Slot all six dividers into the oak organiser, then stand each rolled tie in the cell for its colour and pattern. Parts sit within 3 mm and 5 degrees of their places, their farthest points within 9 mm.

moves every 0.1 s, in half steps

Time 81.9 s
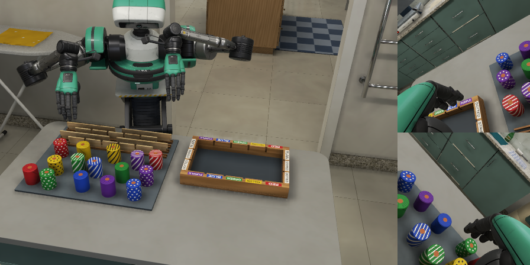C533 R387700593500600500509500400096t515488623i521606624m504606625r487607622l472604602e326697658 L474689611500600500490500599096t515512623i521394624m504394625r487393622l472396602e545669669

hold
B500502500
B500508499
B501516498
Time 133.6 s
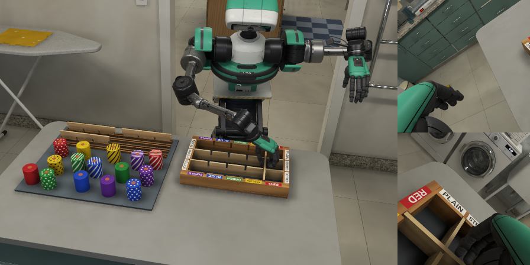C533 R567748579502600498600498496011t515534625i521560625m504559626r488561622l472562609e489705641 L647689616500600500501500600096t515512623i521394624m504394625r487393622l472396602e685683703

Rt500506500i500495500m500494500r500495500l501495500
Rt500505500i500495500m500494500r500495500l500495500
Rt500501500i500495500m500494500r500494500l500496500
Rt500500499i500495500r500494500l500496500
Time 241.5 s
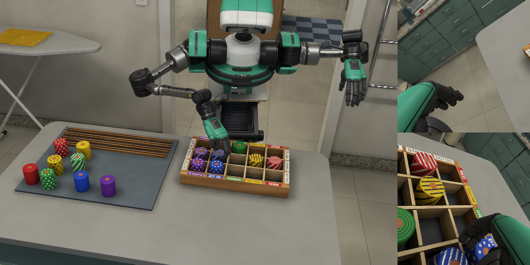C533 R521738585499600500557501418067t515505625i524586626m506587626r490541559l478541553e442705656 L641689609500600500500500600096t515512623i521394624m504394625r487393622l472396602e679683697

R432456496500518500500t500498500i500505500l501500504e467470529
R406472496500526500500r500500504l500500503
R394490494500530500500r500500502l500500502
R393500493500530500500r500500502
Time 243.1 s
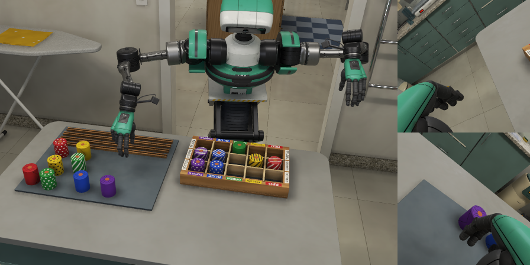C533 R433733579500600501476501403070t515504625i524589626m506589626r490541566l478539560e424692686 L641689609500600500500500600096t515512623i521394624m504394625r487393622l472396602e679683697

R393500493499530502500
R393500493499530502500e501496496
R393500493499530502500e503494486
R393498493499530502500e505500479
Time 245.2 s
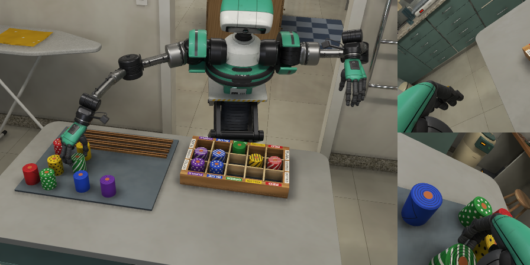C533 R386745576500600500437500423055t515511625i524582626m506580626r490541566l478539560e427696676 L641689609500600500500500600096t515512623i521394624m504394625r487393622l472396602e679683697

Rt500504500i500495500m500494500
Rt500504500i500495500m500494500
Rt500499500i500495500m500499500
Ri500494500m500500499
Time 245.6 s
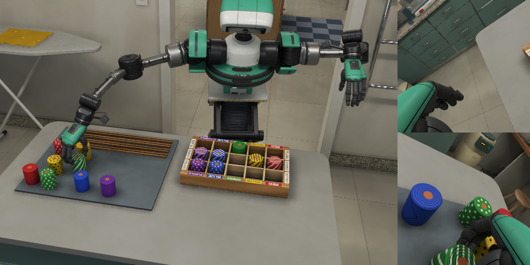C533 R386745576500600500437500423048t515512625i524575626m506575626r490541566l478539560e427696676 L641689609500600500500500600096t515512623i521394624m504394625r487393622l472396602e679683697

Rt500505500i500498500m500497499
Rt500512499i499497499m500494498r500500498l501500498
R500496500t501517498i499496499m500492498r500500497
R500490500t501515498m500493498l501501497
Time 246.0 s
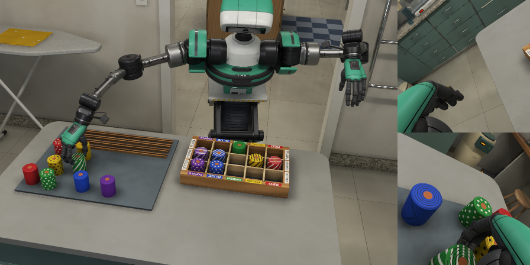C533 R386744576500600500437500423046t515514625i524575625m506574625r490541564l479539558e427696676 L641689609500600500500500600096t515512623i521394624m504394625r487393622l472396602e679683697

R500472500t501515498i499493499m500492498r500500497
R502450501r500500497l501500498
R504422501l500500498
R512404502500498500500r500500497l500500498
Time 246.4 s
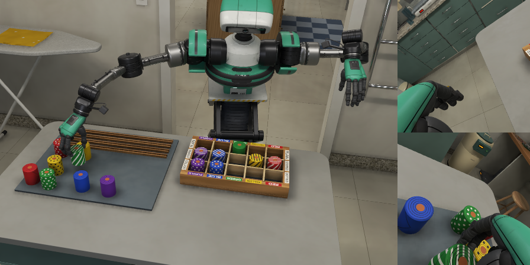C533 R387732576500600500437500423046t515514624i523575625m506574625r490540561l479540555e427694676 L641689609500600500500500600096t515512623i521394624m504394625r487393622l472396602e679683697

R544414502500490500500
R577440503500482500500r500501497l500501498
R600470504502478501500
R608490505500478500500
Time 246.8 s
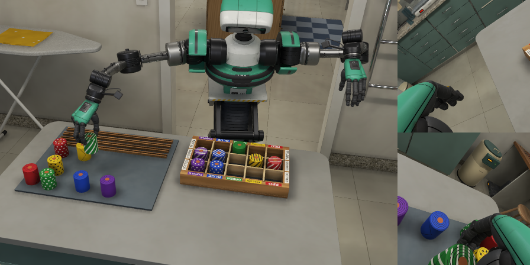C533 R403721577499600500447499415046t515514624i523575625m506574625r490541558l478541553e426691680 L641689609500600500500500600096t515512623i521394624m504394625r487393622l472396602e679683697

R613500504501476498500r500501498l500501498
R614502505501476498500
R614502505501476498500
R615500503501476498500e499496502
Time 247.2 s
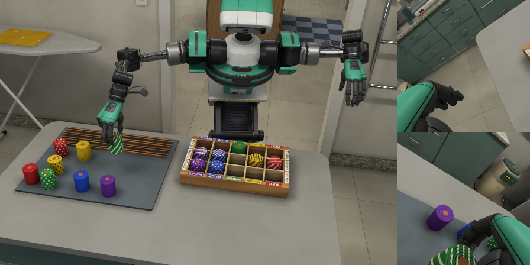C533 R427721578499600499462499408046t515514624i523575625m506574625r490542556l478542551e425691683 L641689609500600500500500600096t515512623i521394624m504394625r487393622l472396602e679683697

R615500503501474498500i500493499r500501499
R614500505501476498500
R614500505501476498500
R613498504501476498500
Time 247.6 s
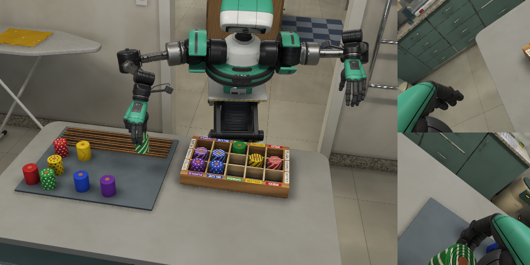C533 R448721579500600500477499403046t515514624i524575626m506574625r490543556l478542551e425691681 L641689609500600500500500600096t515512623i521394624m504394625r487393622l472396602e679683697

R613500504500476500500
R613500504500476500500
R613500504501476498500e515506461
R613498504501476498500
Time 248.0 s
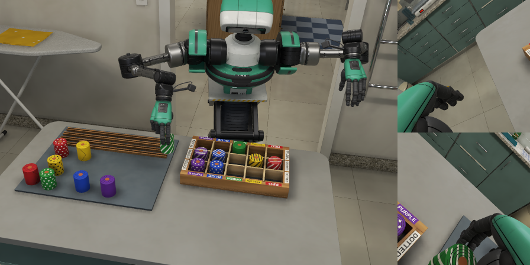C533 R475722580500600500496500400046t515514624i524575626m506574625r490543556l478542551e428693674 L641689609500600500500500600096t515512623i521394624m504394625r487393622l472396602e679683697

R613498504500476500500
R613498504500476500500
R612500506501476498500
R612498506501476498500
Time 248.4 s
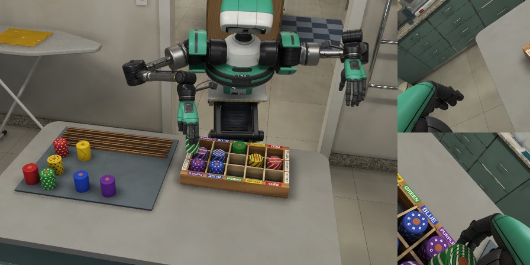C533 R499722581500600500514500401046t515514624i524575626m506574625r490543556l478542551e434696663 L641689609500600500500500600096t515512623i521394624m504394625r487393622l472396602e679683697

R613498504500476500500
R613498504500476500500e549504443
R611500504500476500500e552502446
R610500506500476500500e556504447
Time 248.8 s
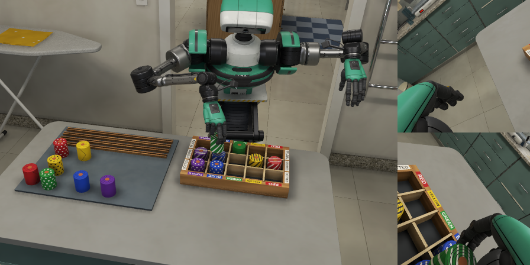C533 R522721581499600500531500405046t515514624i524575626m506574625r490543556l478542551e445698650 L641689609500600500500500600096t515512623i521394624m504394625r487393622l472396602e679683697

R608510505499476497500e558508452
R598522504499480497500
R564534503500486500500
R528542503500494500500
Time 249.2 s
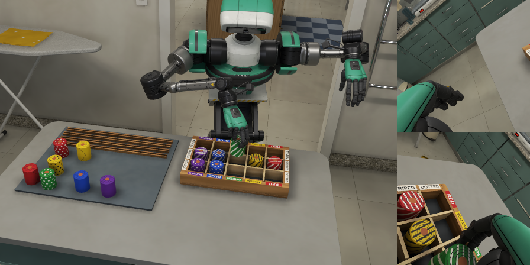C533 R540727582499600500543501410046t515514624i524575626m506574625r490543556l478542551e456700642 L641689609500600500500500600096t515512623i521394624m504394625r487393622l472396602e679683697

R508530503
hold
hold
hold
R499520497
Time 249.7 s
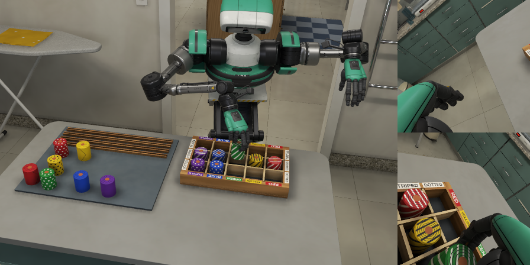C533 R540730582500600500543500410046t515514624i524575626m506574625r490543556l478542551e456702642 L641689609500600500500500600096t515512623i521394624m504394625r487393622l472396602e679683697

R497540495499500502500
R497554497
R500556500
R499548502
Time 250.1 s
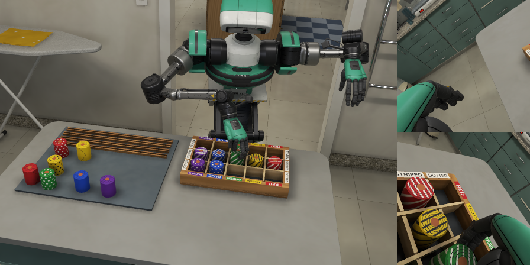C533 R540740582499600500543500410046t515514624i524575626m506574625r490543556l478542551e456706644 L641689609500600500500500600096t515512623i521394624m504394625r487393622l472396602e679683697

R500532500498500499500
R500514500
hold
hold
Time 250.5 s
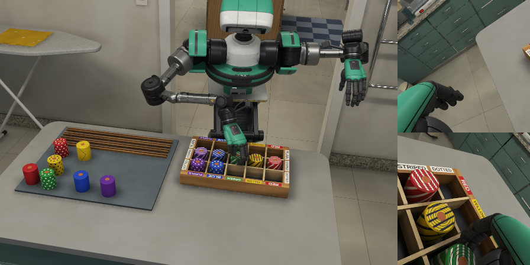C533 R540744581499600499543500410046t515514624i524575626m506574625r490543556l478542551e456708645 L641689609500600500500500600096t515512623i521394624m504394625r487393622l472396602e679683697

Rt501507499i499497499m500496499
Rt500501500i500499500m500499500
R500498500t500499500i500501500m500501500
Rt500499500i500502500m500502500
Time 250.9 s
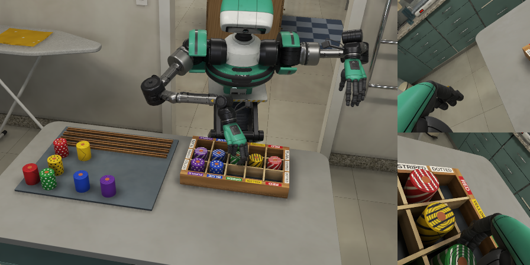C533 R540744581499600499543500410049t515512624i524576626m506575625r490543556l478542551e456708645 L641689609500600500500500600096t515512623i521394624m504394625r487393622l472396602e679683697

Rt500498500i500503500m500503500
R500494500t500498500i500503500m500503500
R497476501t500493500i500510500m500510500r500500503l501498502
R491458501t500492500i500512500m500512500r500499503l501497503e495476496
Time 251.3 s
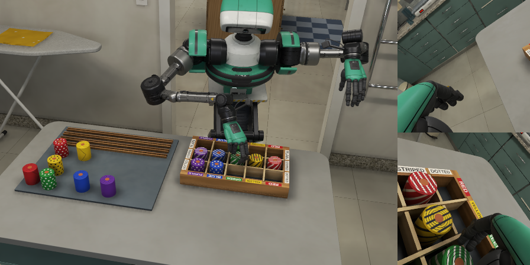C533 R540741582499600499543500410059t515508625i524583626m506582626r490542557l478541552e455707644 L641689609500600500500500600096t515512623i521394624m504394625r487393622l472396602e679683697

R461450504500504500500t500495500r500498507l500498505
R428456507500510500500r500499504
R401474511500514500500i499501500l500500502
R391490511502514501500r500500502l501500502
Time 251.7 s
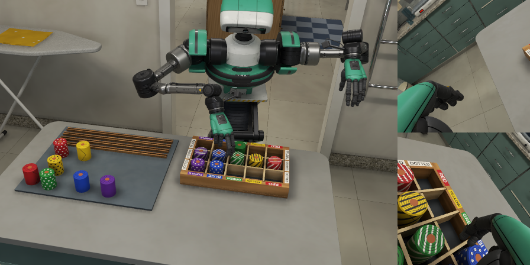C533 R524734583499600499536499407070t515504624i524590626m506589625r490541562l478539556e447703650 L641689609500600500500500600096t515512623i521394624m504394625r487393622l472396602e679683697

R389500511502514501500
R389500511500514500500r500500502
R389500511500514500500r500500502l500500502e443474574
R389498511500514500500
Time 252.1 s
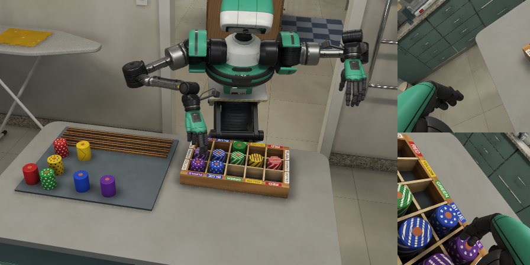C533 R500734585499600499527499404070t515504624i523590626m506589625r490541564l479539558e433699665 L641689609500600500500500600096t515512623i521394624m504394625r487393622l472396602e679683697

R389498511502514501500r500500502
R389500511502516501500r500499501l500500501
R387500510500516500500
R387500510500514500500
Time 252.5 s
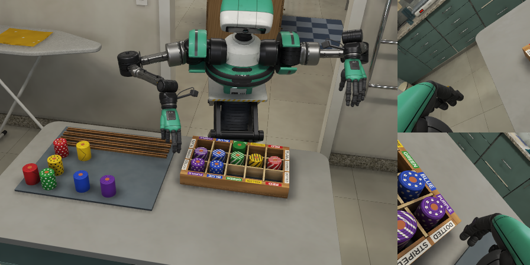C533 R476734588499600499516499401070t515504624i523590626m506589625r490540566l478539559e426694680 L641689609500600500500500600096t515512623i521394624m504394625r487393622l472396602e679683697

R389500511500514500500
R389500511500514500500
R389500511500516500500
R389500511500516500500
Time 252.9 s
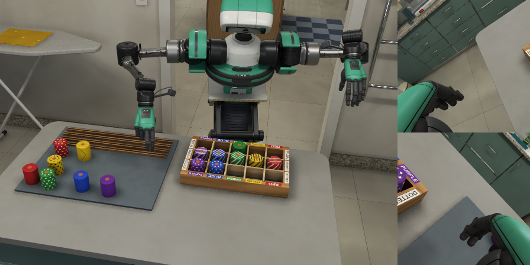C533 R453734590500600499505499400070t515504624i523590626m506589625r490540566l478539560e422688693 L641689609500600500500500600096t515512623i521394624m504394625r487393622l472396602e679683697

R389500511502514501500
R389498511500514500500
R389498511500514500500
R386500512500516500500
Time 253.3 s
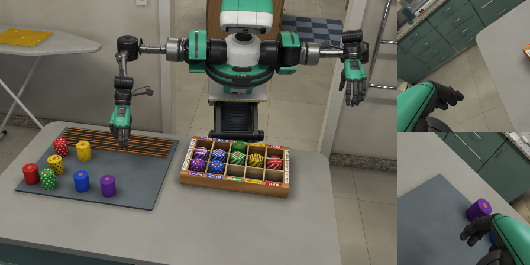C533 R429734592500600500494500400070t515504624i523590626m506589625r490540566l478539560e422684700 L641689609500600500500500600096t515512623i521394624m504394625r487393622l472396602e679683697

R389500511500516500500
R389500511500514500500
R389500511500514500500
R389500511499514502500
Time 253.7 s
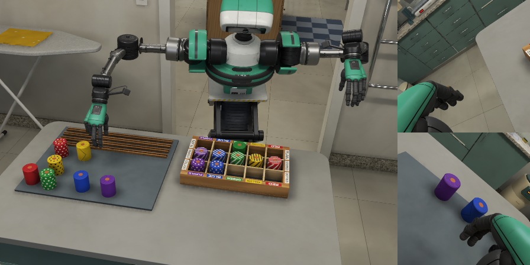C533 R408734594501600500485500401070t515504624i523590626m506589625r490540566l478539560e422683701 L641689609500600500500500600096t515512623i521394624m504394625r487393622l472396602e679683697

R396500509499514502500
R408504509500514500500
R434518507502510501500
R463530504
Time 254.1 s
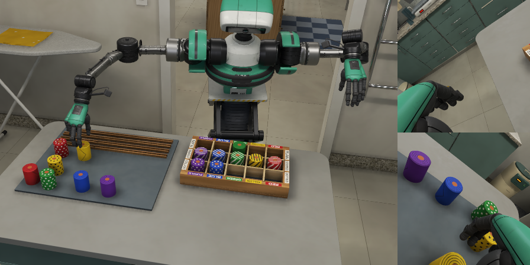C533 R388736596501600500476501403070t515504624i523590626m506589625r490540566l478539560e422685698 L641689609500600500500500600096t515512623i521394624m504394625r487393622l472396602e679683697

R485522501499502502500
R496508501
hold
hold
hold
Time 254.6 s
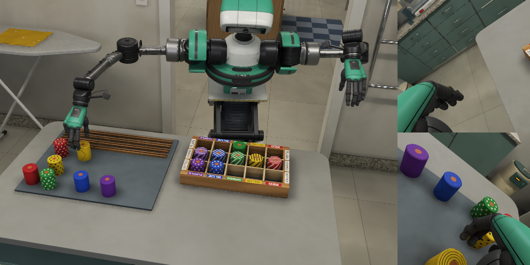C533 R387738596500600500475500403070t515504624i523590626m506589625r490540566l478539560e422686698 L641689609500600500500500600096t515512623i521394624m504394625r487393622l472396602e679683697

R501512503t500502500i500498500m500497500
R503522503t500505500i500496500m500495500
R503526503
R502520501t500504500i500496500m500495500
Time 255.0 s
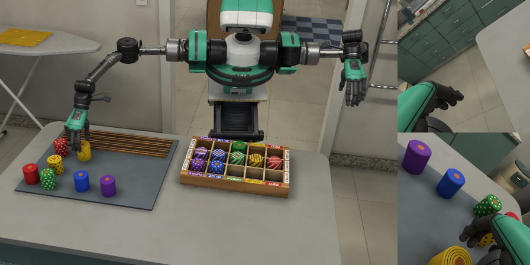C533 R387742597500600500475500403063t515508624i523586626m506585625r490540566l478539560e422686698 L641689609500600500500500600096t515512623i521394624m504394625r487393622l472396602e679683697

R500512500t500504500i500496500m500495500
Rt500504500i500496500m500495500
Rt499504500i500496500m500495500
Rt499504500i500495500m500495500
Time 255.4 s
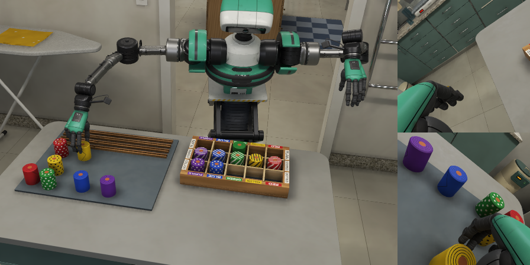C533 R387744596500600500475500403054t515512624i523582626m506579626r490540566l478539560e422686698 L641689609500600500500500600096t515512623i521394624m504394625r487393622l472396602e679683697

Rt500504500i500495500m500495500
Rt500504500i500495500m500495500
Rt500499500i500495500m500500499
Ri500495500
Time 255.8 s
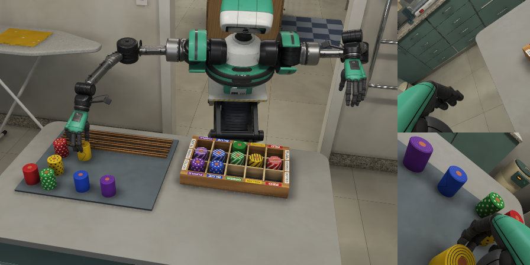C533 R387744596500600500475500403048t515513625i523577626m506576626r490540566l478539560e422686698 L641689609500600500500500600096t515512623i521394624m504394625r487393622l472396602e679683697

Rt500502500i500499500m500498500
Rt501509499i500498499m500495499r500500499l500500499
R500496500t501515498i500497499m500493499r500500497l501500497
R500490500t501515498i500495499m500493498
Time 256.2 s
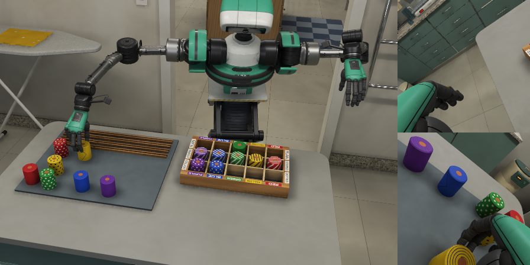C533 R387744596500600500475500403047t515514624i523576625m506575625r490540565l478539559e422686698 L641689609500600500500500600096t515512623i521394624m504394625r487393622l472396602e679683697

R500472500t501514498i499494499m500492498r500500497
R502452501i499493499r500500497l501501497
R504424501
R513406500500498500500r500500497
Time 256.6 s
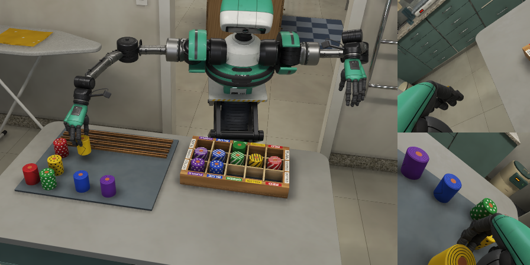C533 R387734596500600500475500403046t515515624i523576625m506575625r491540561l479540555e422685699 L641689609500600500500500600096t515512623i521394624m504394625r487393622l472396602e679683697

R542418501500494500500r500500497l500500498
R576444500500488500500
R599472500500486500500e497494520
R608488501501484498500t500514498r499501498l500501498
